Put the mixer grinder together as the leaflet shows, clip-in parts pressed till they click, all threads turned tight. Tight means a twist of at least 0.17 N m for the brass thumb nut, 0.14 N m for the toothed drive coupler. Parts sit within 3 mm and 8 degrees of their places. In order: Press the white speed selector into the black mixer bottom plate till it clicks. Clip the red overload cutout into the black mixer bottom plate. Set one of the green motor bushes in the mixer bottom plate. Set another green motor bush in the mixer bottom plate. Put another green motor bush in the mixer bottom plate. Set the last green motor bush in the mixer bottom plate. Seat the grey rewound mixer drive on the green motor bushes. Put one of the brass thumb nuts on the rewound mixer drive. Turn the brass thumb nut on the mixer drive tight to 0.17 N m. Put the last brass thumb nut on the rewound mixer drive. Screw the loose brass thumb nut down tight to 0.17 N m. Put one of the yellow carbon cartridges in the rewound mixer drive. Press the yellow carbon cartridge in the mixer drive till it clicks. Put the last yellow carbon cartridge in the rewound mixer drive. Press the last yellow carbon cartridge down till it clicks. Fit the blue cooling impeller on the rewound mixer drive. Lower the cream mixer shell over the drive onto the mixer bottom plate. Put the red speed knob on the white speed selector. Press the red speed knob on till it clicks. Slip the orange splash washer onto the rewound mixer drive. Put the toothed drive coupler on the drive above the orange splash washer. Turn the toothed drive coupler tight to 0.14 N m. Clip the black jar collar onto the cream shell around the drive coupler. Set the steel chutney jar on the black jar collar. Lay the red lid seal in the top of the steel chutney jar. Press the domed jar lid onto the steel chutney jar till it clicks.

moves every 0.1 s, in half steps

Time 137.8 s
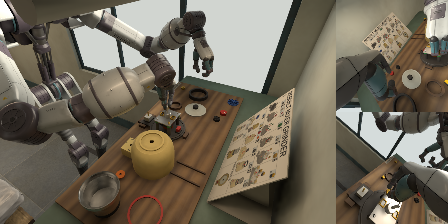C538 R495624424500600500534500594004t521545653i533570655m509569654e390593354 L538605462500600500449500586013t524465633i526418636m509445592e465607560

R497510498500594500500m500502501e442538481
R497510498500598500500m500502501e446564506
R497510498500600500500m500502501e460568523
R497510501500602500500
R496510503500602500500m501502502
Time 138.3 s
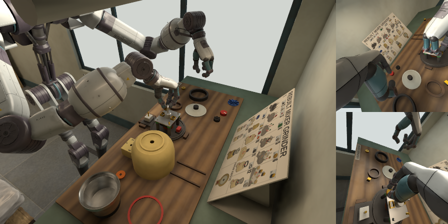C538 R494624424499600500592501538005t521546653i533570655m509571653e380605355 L538605461500600500449500586013t524465633i526418636m509445592e465608560

R498510503500602500500
R498510503500602500500
R500510504497600501500
R500502504497570501500m500501502
R500492504
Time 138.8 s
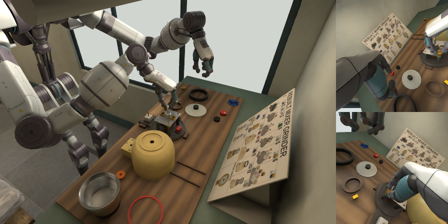C538 R494623424500600500592500460005t521546653i533570655m509571654e385614369 L538605461500600500449500586013t524465633i526418636m509445592e465608560

R498492499499478502500
R499494497499434502500m500500501e474472444
R498496495500406500500m500499499
R500498496503400499500
R501498498504398500500
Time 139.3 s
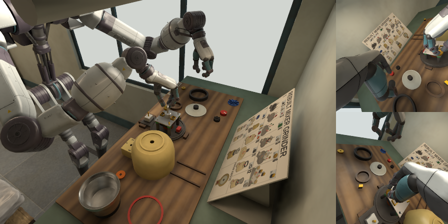C538 R494622424499600498599501511005t521546653i533570655m509571655e381608359 L538605461500600500449500586013t524465633i526418636m509445592e465608560

R502498497504400500500
R502498497504400500500
R502500497503400502500
R504500497502398501500
R505500498502400501500
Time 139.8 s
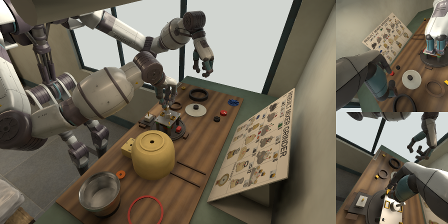C538 R494622423499600499556501583005t521546653i533570655m509571655e386597354 L538605461500600500449500586013t524465633i526418636m509445592e465608560

R503508502503430502500
R502516501
R497516501502524501500
R497510498500568500500
R497510496500594500500
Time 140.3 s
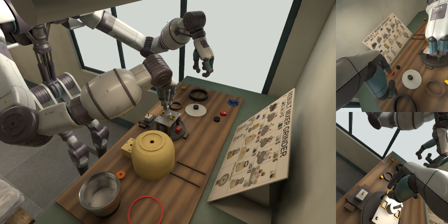C538 R495624424499600500546500589005t521546653i533570655m509570654e387597355 L538605462500600500449500586013t524465633i526418636m509445592e465608560

R497510498500598500500
R498510499500598500500
R497510501499600502500
R497510501499602502500
R496510503498602499500m499500502
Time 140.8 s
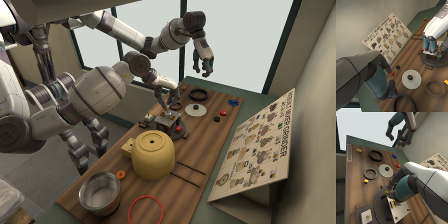C538 R495624424499600501597501524005t521546653i533570655m509571654e380605356 L538605461500600500449500586013t524465633i526418636m509445592e465608560

R496512503498602499500
R498510503497602501500e539532565
R498512503499576502500e537514548
R500510504
R499512502499510502500
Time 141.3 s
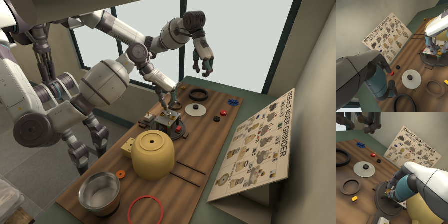C538 R494624424500600500590500457004t521546653i533570655m508570654e386611367 L538605461500600500449500586013t524465633i526418636m509445592e465608560

Rm501502502
hold
hold
R498500503m501502502
R498492503502494501500m501503502
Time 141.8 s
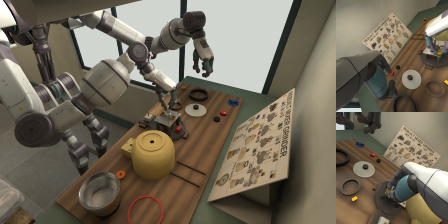C538 R494623424500600499590500457005t521545654i533570655m509571655e387611367 L538605461500600500449500586013t524465633i526418636m509445592e465608560

R499492502502462501500
R501494498502426501500m500501500
R498498495502404501500m500499499
R498498495503398499500e467456436
R500498496503398499500
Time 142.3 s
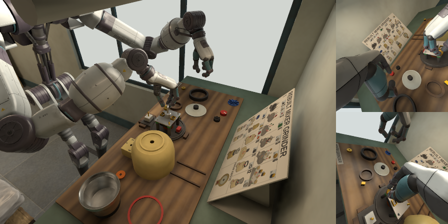C538 R494623424499600498597501523005t521545653i533570655m510571655e381604356 L538605461500600500449500586013t524465633i526418636m509445592e465608560

R505498496504400500500
R504500497504402500500
R504500497504402500500
R503500499503402502500
R504502500503404502500
